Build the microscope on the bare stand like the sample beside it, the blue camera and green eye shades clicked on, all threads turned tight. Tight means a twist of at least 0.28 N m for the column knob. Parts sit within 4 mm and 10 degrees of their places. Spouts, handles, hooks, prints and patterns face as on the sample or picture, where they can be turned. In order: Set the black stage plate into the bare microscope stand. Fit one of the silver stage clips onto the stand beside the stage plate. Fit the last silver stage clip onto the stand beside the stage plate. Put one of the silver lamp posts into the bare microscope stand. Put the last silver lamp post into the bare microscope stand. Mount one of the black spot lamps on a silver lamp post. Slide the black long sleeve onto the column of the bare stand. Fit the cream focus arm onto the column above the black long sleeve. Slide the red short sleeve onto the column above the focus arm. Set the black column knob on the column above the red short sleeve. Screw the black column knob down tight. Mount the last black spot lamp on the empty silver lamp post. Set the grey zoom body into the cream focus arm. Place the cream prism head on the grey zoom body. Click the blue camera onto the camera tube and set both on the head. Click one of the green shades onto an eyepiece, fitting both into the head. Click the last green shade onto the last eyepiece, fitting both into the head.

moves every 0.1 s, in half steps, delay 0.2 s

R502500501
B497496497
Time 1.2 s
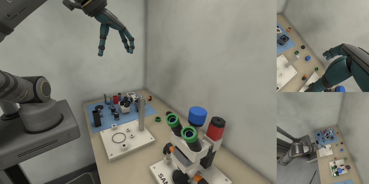C525 R483515355500600500581500559081t513490603i518589604m503590605e410517310

B490487490
B480474481
B471462473
B465455467
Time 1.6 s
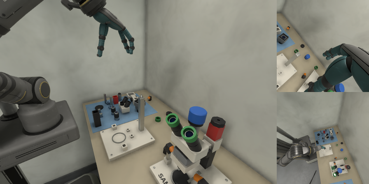C525 R483515347500600499582500557081t513490603i518589604m503590605e408517304

B463452465
B464454466
B470460471
B478471478
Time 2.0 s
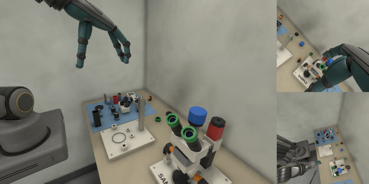C525 R481515314500600500587500549081t513490603i518589604m503590605e402518279

B488484488
hold
hold
hold
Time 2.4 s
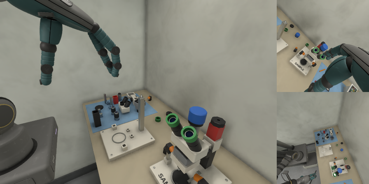C525 R479515299500600500589500545081t513490603i518589604m503590605e399517268

hold
R500496500
R498480503t500505501i500495501m500495500
R494456508
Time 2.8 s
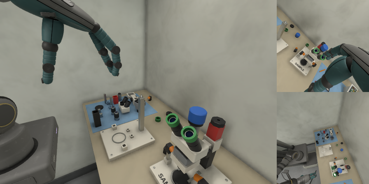C525 R479515300500600500589500545081t513490603i518589604m503590605e399518268

R486420512i500495501m500495500
R480390517t500505501m500499500
R474370521t500515502i500491502m500496501e531434558
R474362525t500503501i500499500m500499500e538428573
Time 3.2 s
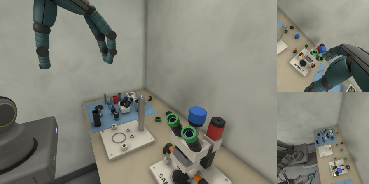C525 R477504301500600500589500545076t513495604i518583606m503584605e401512272

R475368544500502500500t500510501i500494501m500495500e539428584
R477386568500504500500t500494499i500503499m500499500e531432591
R483430602500508500500t500502500i500499500m500499500e516450572
R492476624500512500500t500493499i500504499m500501500e500466547
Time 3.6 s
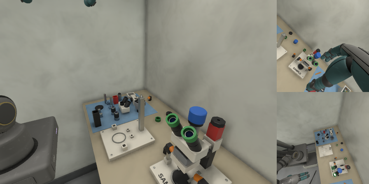C525 R473483307500600500589500545063t513504606i518578607m503581606e406501284

R499518637500514500500t500495499e490482523
R507540640500514500500e489488514
R510552640500514500500e492488517
R510556640500512500500e496484525
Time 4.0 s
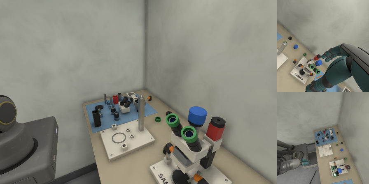C525 R471482327500600500592500538071t512498605i518582606m503581606e406496291

R510560640500512500500e499482534
R510560640502512501500e501478546
R510560640502514501500e501476558
R508558639503514500500e500474570
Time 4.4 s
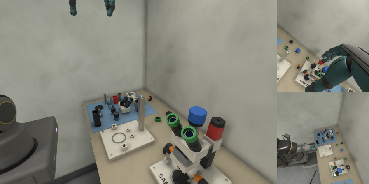C525 R473491350500600499595500532072t512497605i518582606m503581606e406493296

R504560638501514498500e498474576
R496562635501514498500
R484568631501514498500
R471572626500512500500
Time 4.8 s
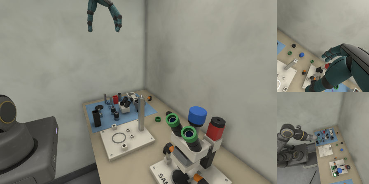C525 R473501372500600499597500524072t512497605i518582606m503581606e405489308

R457578618502512501500
R447580610502512501500
R438584606503512500500
R433584602501512498500
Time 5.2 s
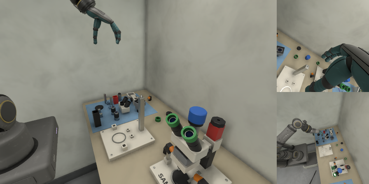C525 R467513392500600499598500517072t512497605i518582606m503581606e402487320

R430584600500512500500
R428584599500512500500
R428584599502512501500
R428584599502512501500
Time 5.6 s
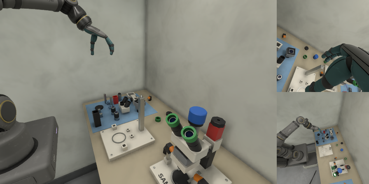C525 R456526408500600500599500510072t512497605i518582606m503581606e398487331

R430584600502512501500e458528599
R430584600500512500500
R430586600500512500500
R431590596500510500500
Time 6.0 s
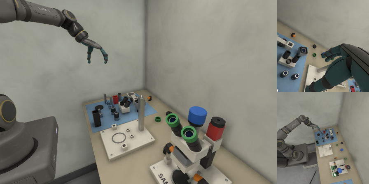C525 R444540424500600500600500503072t512497605i518582606m503581606e392490346

R441602586502510501500
R448614573502508501500
R462626554
R472636537502504501500
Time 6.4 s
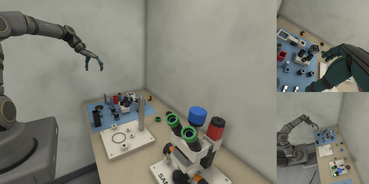C525 R432558440500600499600500497072t512497605i518582606m503581606e387499362

R487644520
R494648508
R500650500
R501648498501500498500
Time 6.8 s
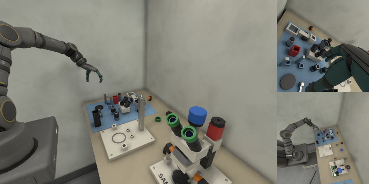C525 R430578444500600500600500496072t512497605i518582606m503581606e384507370

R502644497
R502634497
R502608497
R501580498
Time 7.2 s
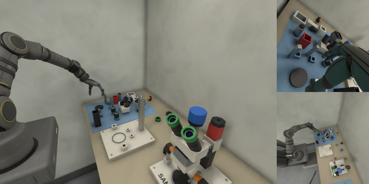C525 R430602444500600500600500496072t512497605i518582606m503581606e382516377

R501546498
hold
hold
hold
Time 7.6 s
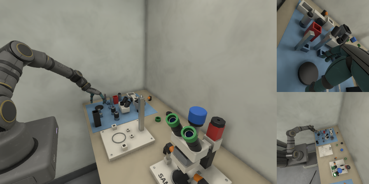C525 R430612444500600500600500496072t512497605i518582606m503581606e381522380

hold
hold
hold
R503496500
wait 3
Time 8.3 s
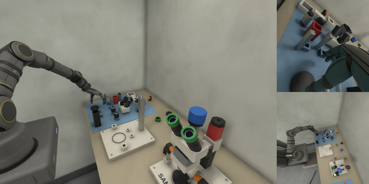C525 R430612444500600500600500496072t512497605i518582606m503581606e381522380

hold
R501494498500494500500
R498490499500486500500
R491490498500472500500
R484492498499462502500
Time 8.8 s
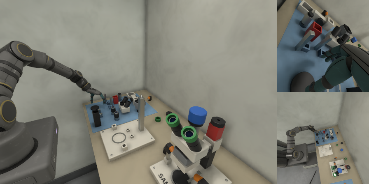C525 R430611444500600500600500500072t512497605i518582606m503581606e381521380

R477496498499454502500
R474500498500450500500
R474502498500450500500
R475504496500454500500
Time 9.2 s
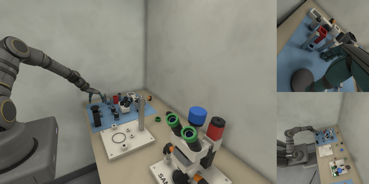C525 R427611444500600500598500521072t512497605i518582606m503581606e380516377

R482506497500464500500
R488506499500472500500
R496506499
hold
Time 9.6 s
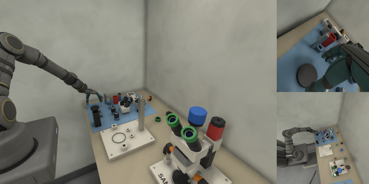C525 R423612444501600500590500544072t512497605i518582606m503581606e379514375

hold
hold
hold
R503512500
R502524497
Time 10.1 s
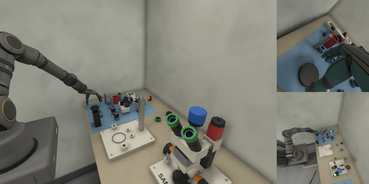C525 R423612444501600500589500545072t512497605i518582606m503581606e379513374

R502536497
R502540497502500501500
R501538498
R501532498
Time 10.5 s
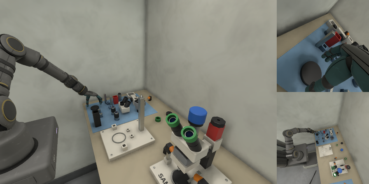C525 R423617443501600500589500545072t512497605i518582606m503581606e378516376

R501522498
hold
hold
Rt500502500i500498500m500498500
